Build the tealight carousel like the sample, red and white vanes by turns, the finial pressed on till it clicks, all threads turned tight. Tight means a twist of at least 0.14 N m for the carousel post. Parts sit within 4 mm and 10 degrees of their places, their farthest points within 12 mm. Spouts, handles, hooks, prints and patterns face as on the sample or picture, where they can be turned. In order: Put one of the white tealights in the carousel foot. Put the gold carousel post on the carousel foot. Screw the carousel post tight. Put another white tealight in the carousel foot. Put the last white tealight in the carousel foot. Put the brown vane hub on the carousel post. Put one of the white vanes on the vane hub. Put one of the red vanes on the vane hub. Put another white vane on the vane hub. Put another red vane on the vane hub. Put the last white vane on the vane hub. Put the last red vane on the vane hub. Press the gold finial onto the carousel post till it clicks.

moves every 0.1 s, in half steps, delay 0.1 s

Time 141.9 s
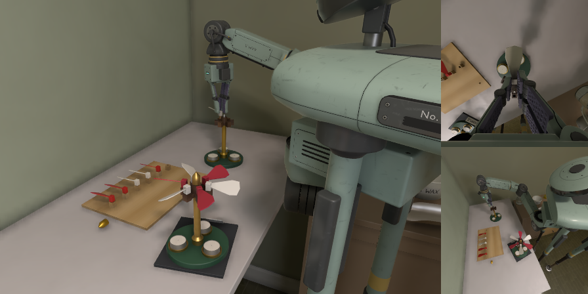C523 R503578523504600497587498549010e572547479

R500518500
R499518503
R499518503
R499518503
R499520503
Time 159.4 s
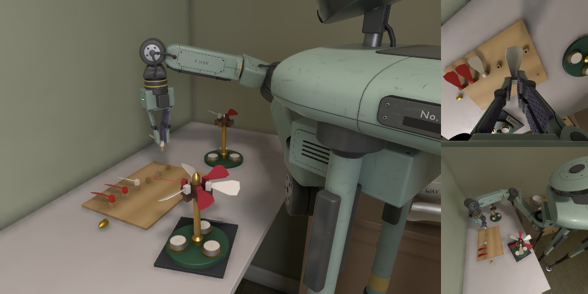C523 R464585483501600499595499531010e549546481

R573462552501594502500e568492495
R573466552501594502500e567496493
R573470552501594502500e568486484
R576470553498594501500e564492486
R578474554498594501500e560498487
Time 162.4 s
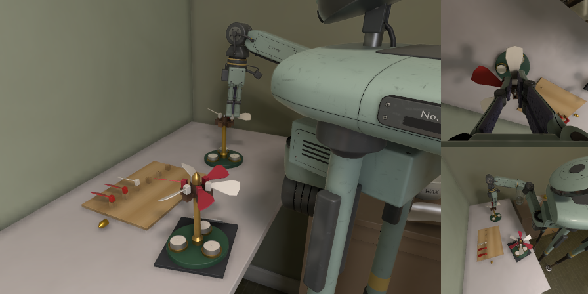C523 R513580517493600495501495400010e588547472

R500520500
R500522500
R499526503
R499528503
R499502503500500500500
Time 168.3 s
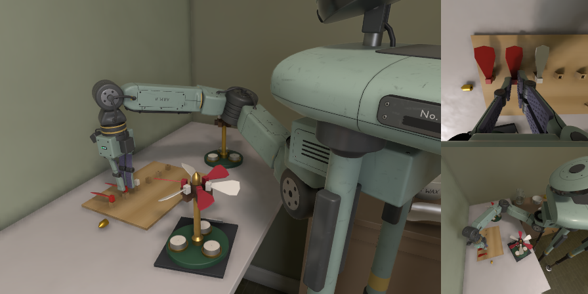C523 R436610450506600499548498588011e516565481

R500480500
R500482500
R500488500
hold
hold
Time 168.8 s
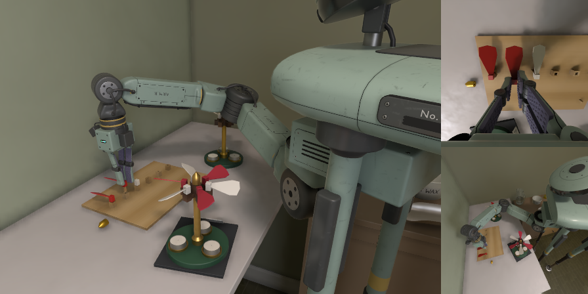C523 R436606450506600499548498588011e516563480

hold
R500492500500500500495
R501480502500498500500
R516458515498488501500
R536440530499474503500e542464505
R561436551499444503500e570466513
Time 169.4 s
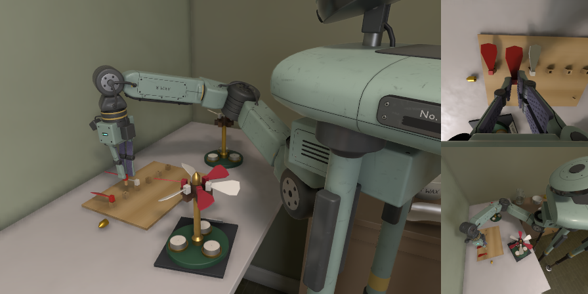C523 R439599453505600499540499591010e520559481

R580442566497414504500e587480521
R588456576497400504500e599488522
R591464577499398503500e602484514
R591468577501396502500e599490509
R591468577501396502500e600490502
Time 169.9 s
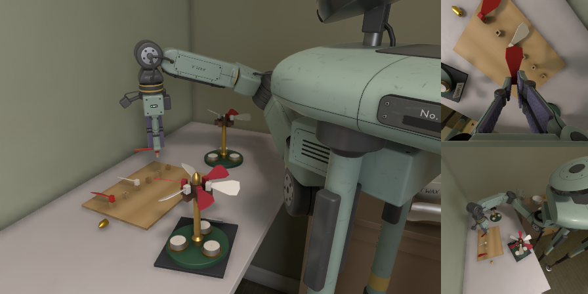C523 R462586471501600501458500591010e545555485

R592472578500396500500e597496499
R591472577502398499500e591496492
R589472577504398500500e580512496
R588472574504400500500e577508490
R588472574504398500500e570510489
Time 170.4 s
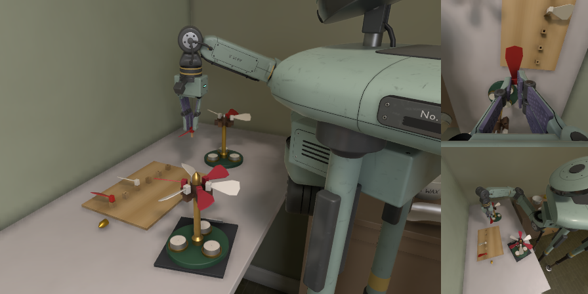C523 R486579491498600503402497521010e569556483

R587474572506402499500e568500481
R588480574506410499500e571480469
R584482571505424497500e569464459
R565492554504452498500e548476471
R541502536502478499500e529498486
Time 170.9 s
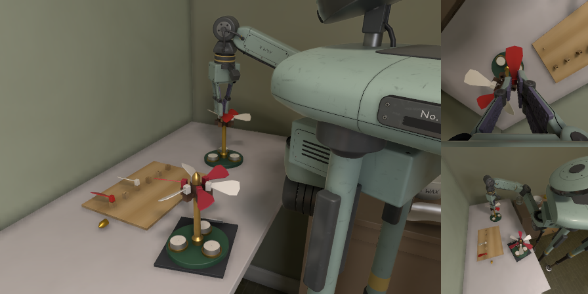C523 R507574509496600504412498453010e586552476

R520506519
hold
hold
hold
R500502500
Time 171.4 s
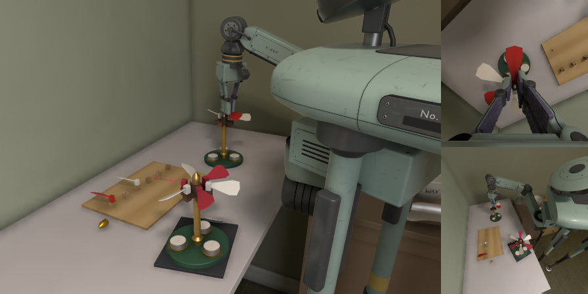C523 R510575511496600505413499450010e587552476

R500504500500494500500
R501506502498490501500
R501508502498490501500
R501512502
R500512500
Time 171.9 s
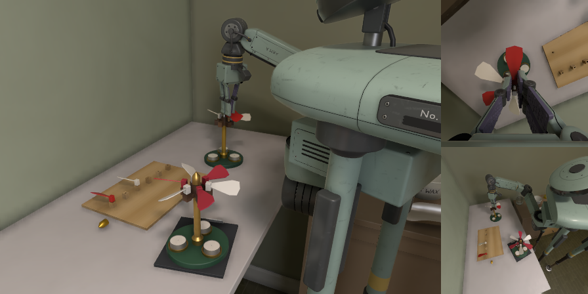C523 R510576511495600504416498445010e588554476

R500512500
R500510500
R500512500
R500512500
R500514500
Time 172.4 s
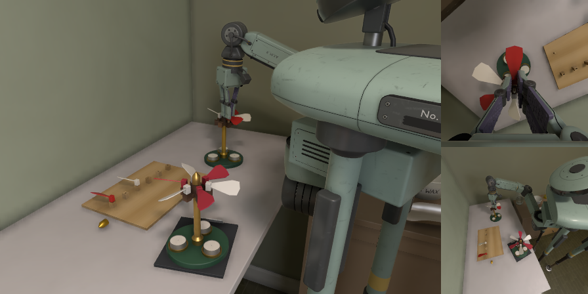C523 R510579511495600504416498445010e588556477

R499516503
R499518503
R499516503e502500499
R499520503e506492493
R499522503e506490493
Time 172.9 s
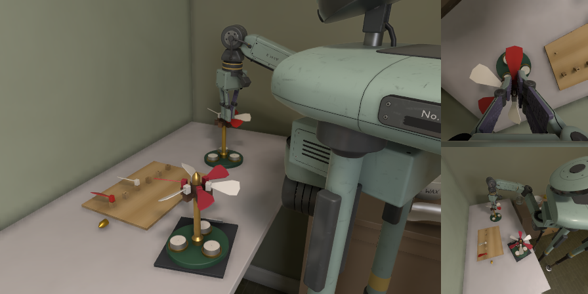C523 R510580511495600504416498445010e589555476

R499526503e507492492
R499504503500500500500e500500500
R499502503499500498500
hold
hold
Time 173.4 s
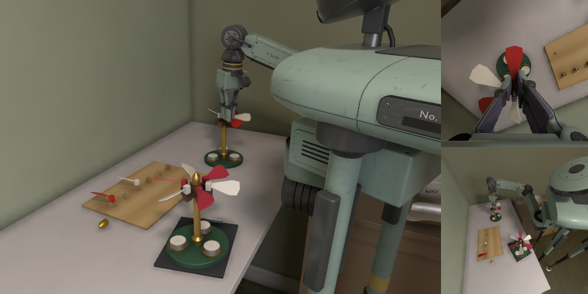C523 R510580511495600504416498445010e589554475

hold
hold
R501504502500500500510
R501504502499500498506
hold
hold
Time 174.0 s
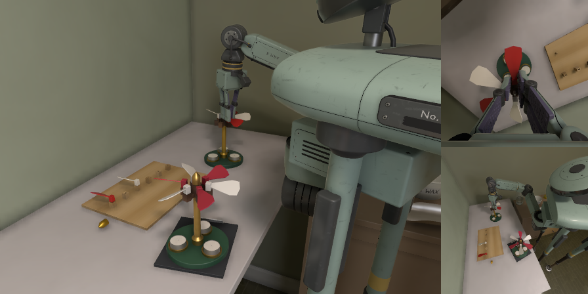C523 R510580511496600504416499445016e589554475

hold
R500494500
R500478500
R487468491500504500500
R469472477500510500500
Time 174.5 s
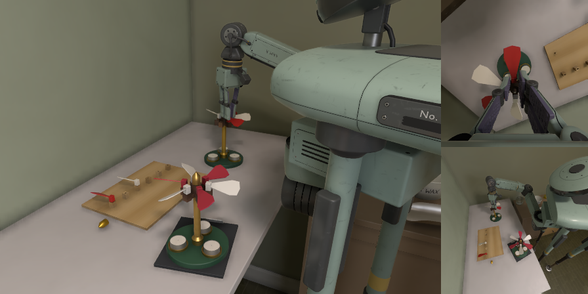C523 R509577511496600504416499446017e588552475

R446488461498532501500
R430506449496562500500
R425518443496582500500
R422524442496592500500e448478507
R424528441496594500500e443494516
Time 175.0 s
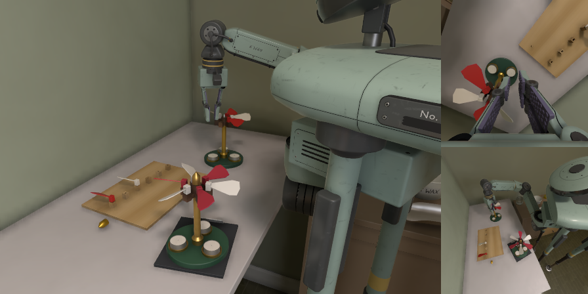C523 R492578498498600503400498499017e577544476

R422532442496596500500e438502518
R423530443497594499500e434508520
R425530444499594498500e431508517
R425532443499596498500e426510517
R425532444499594498500e425514513
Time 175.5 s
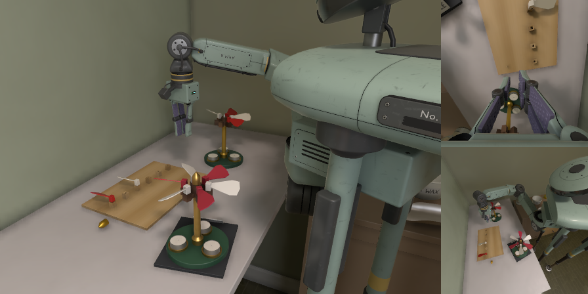C523 R472586483502600501434500575017e559545480

R423530443500596500500e422512508
R422532442502598499500e417520508
R425534444501594497500e422510499
R428540445501594497500e420512495
R432544450504584498500e427518495
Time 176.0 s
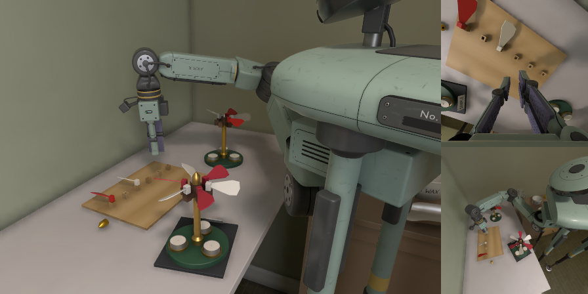C523 R452595468505600499513500599017e537549481

R439550454504568498500e433518494
R455546466502544499500
R475536481
R492522493
hold
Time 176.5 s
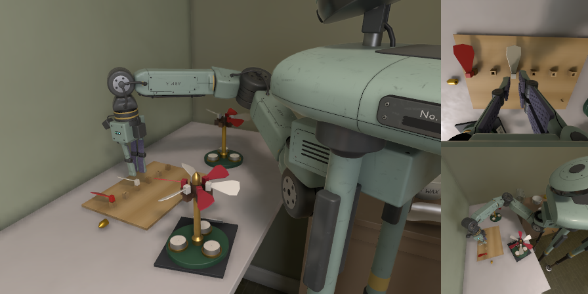C523 R442606461506600499545498589017e526552480

hold
hold
hold
R500514500500504500500
R500526500
R500528500500504500500
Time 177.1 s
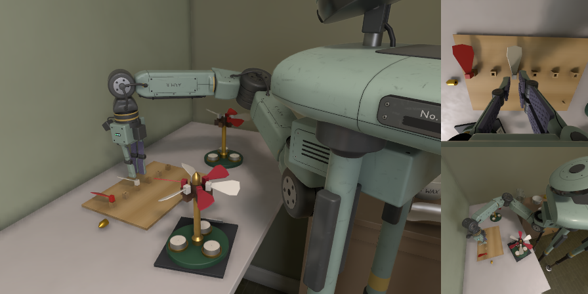C523 R442608461506600499547498588017e526553481

R500520500
R502512499500500500500
hold
hold
hold
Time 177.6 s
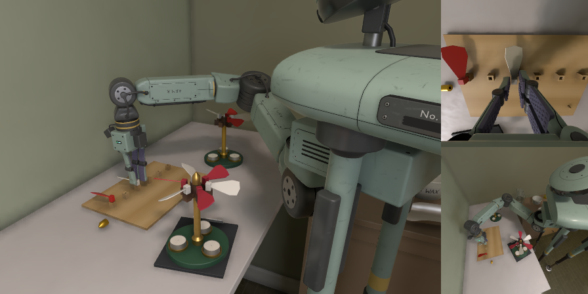C523 R442611461506600499547498588017e526554481

R500500500500500500493
hold
hold
hold
R500500500500500500497
hold
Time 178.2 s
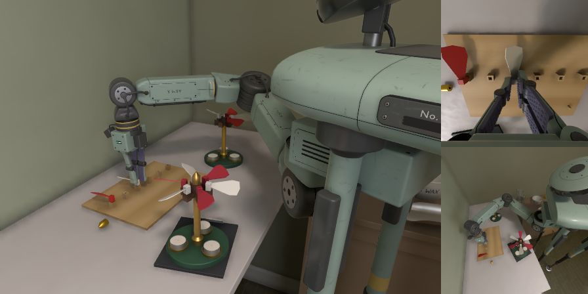C523 R442611461506600499547498588011e527554481

R500498500
R500492500
R500486500
R499482498
R499480498
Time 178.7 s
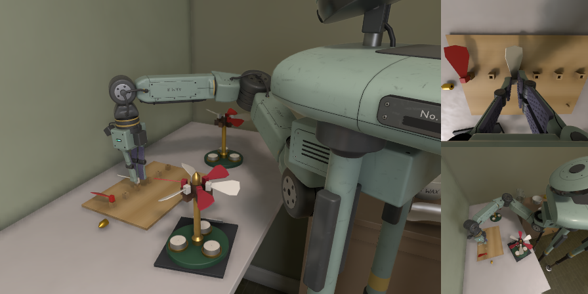C523 R442609461506600499547498588011e527553481

R500480500
R500486500
hold
hold
hold
R500492500500500500495
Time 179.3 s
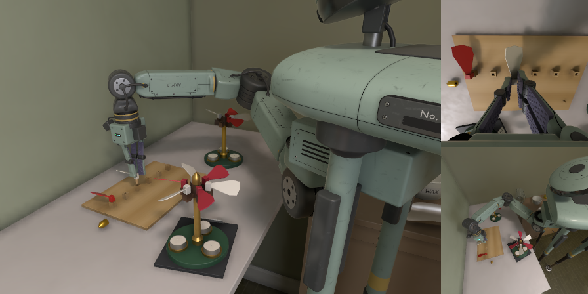C523 R442606461506600499547498588011e526552480

R502482504
R514460511500494500500
R529444524500482500500
R554436545498460501500
R574440563498440501500
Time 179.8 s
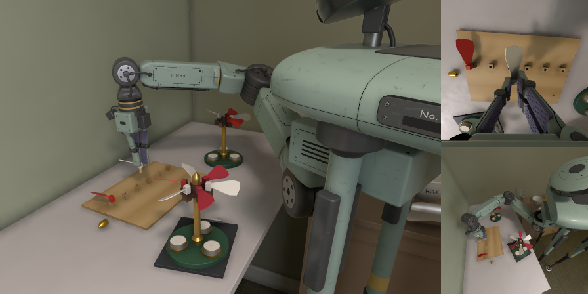C523 R448595466505600499534499594010e533549480

R587448572501428502500
R590454575501422502500
R594460578502422499500
R591464577501424497500
R594464578501422497500e582498495
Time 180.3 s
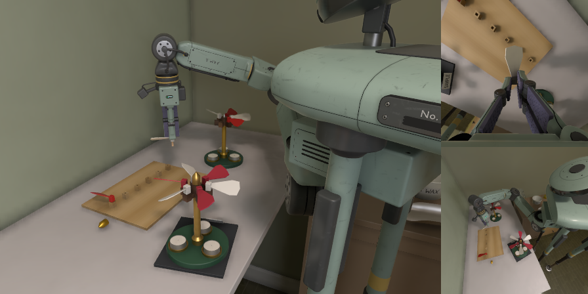C523 R471583485503600503468498595010e555552484

R594466578501422497500e583492488
R595466579503422496500e579484481
R591470577503426496500e569494483
R583474569503438496500e562484477
R574482563501452497500e552490480
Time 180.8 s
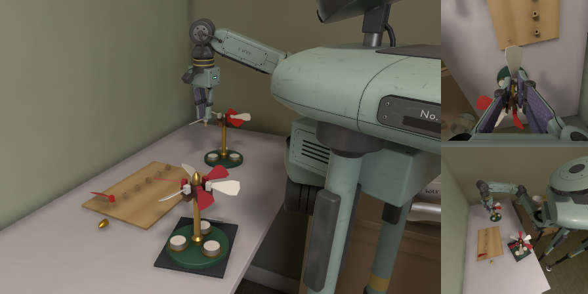C523 R498574506502600506415498553010e574550480

R551494542502474499500
R530504526
R511506510
R504502503
hold
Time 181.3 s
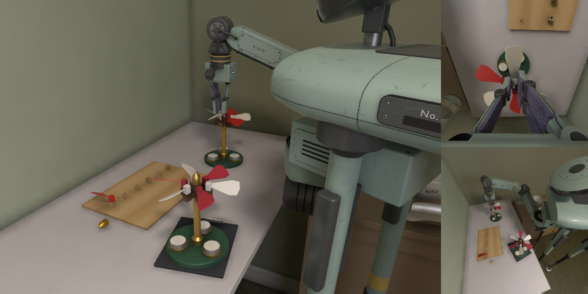C523 R503575511501600507411498546010e580550478

R500500500
R500502500500498500500
R502504499497492499500
R504506500497488499500
R503510501498490501500
R500512500
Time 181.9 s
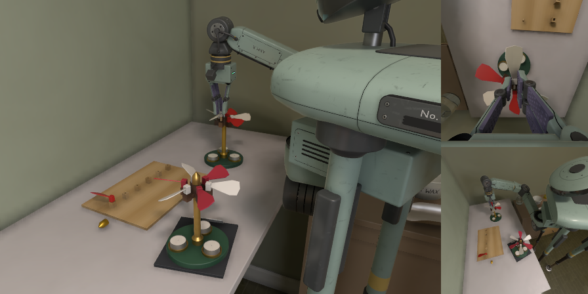C523 R504576511501600506409499541010e580552478

R498512501500504500500
R498510501500510500500
R498512501500512500500
R498514501500512500500
R498514501500510500500
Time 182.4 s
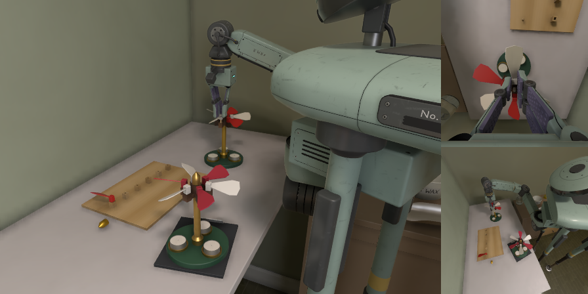C523 R504578511501600505411499546010e580552479

R497514504500508500500
R497514504
R499516503500502500500
R499520503
R499522503
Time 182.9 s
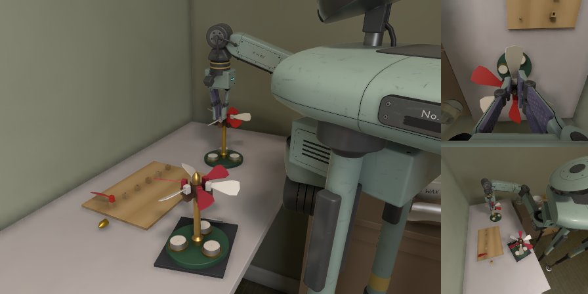C523 R503580511502600505413499550010e581553479

R499522503
R500528504
R499502503500500500500
hold
hold
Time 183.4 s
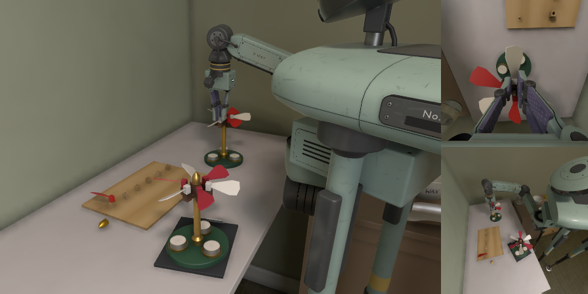C523 R503580511501600506413498550010e581553479

hold
hold
hold
R500504500497500499510
R501504502497500499506
hold
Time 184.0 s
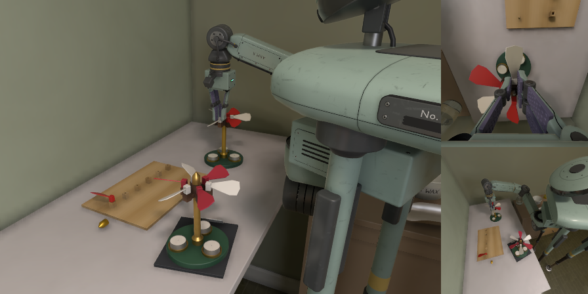C523 R503580511501600506413498550012e581553479

R500504500
R500502500
R500488500
R499472498
R484458485500504500500
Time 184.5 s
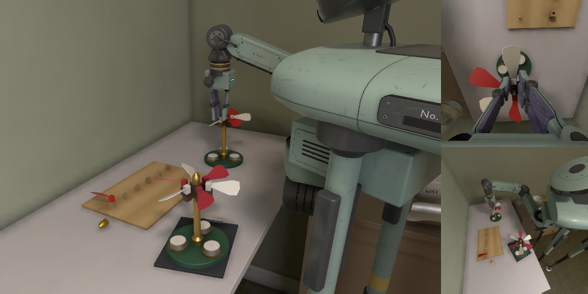C523 R503578511502600505413499550017e580552479

R467458467500508500500
R442474441500524500500
R424494423498542501500
R414510415498552501500
R413518413498556501500
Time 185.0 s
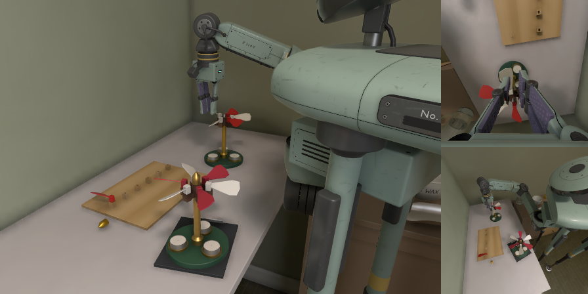C523 R490573498503600504426499568017e569544478

R412522411498556501500e435482502
R412524411499558503500e426498508
R413528413499558503500e416514515
R416532416500558500500e416512509
R414534416500558500500e410516505
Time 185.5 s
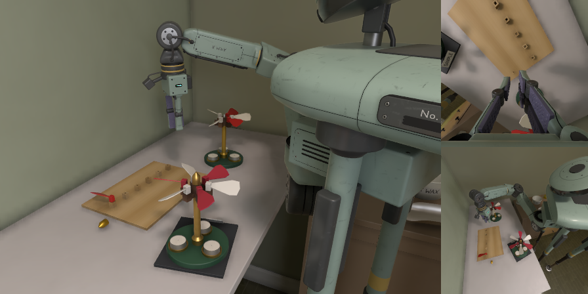C523 R467579475504600502470499595017e548542479

R414536416500556500500e412510495
R416540416498556501500e409518494
R419544417500558500500e409520490
R418548419501558502500e412514482
R418552419500558500500e407528480
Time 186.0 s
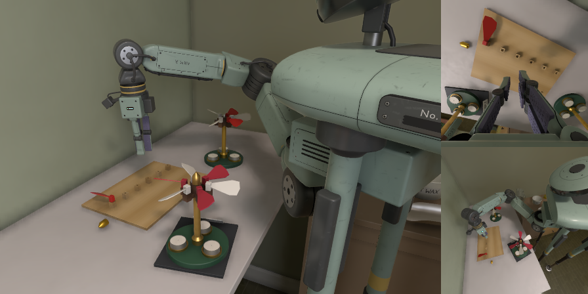C523 R445590453506600500521499598017e524546477

R430556431500546500500e420538485
R443564445500534500500
R467554467501520502500
R487538486
R496520497
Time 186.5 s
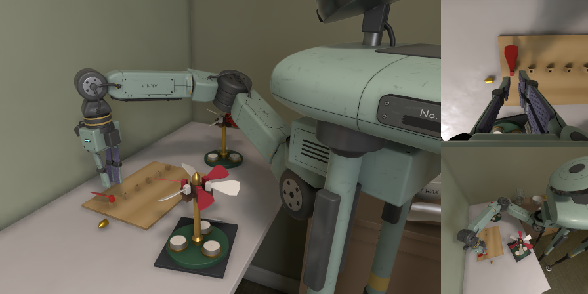C523 R430604439506600499550498586017e509553473

hold
R501502502
hold
R500500500
hold
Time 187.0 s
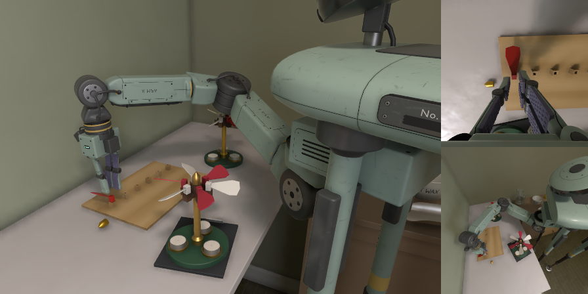C523 R430606439505600499550498586017e510554474

R500506500500498500500
R502518499500494500500
R502528499500494500500
R502526499500496500500
R500518500
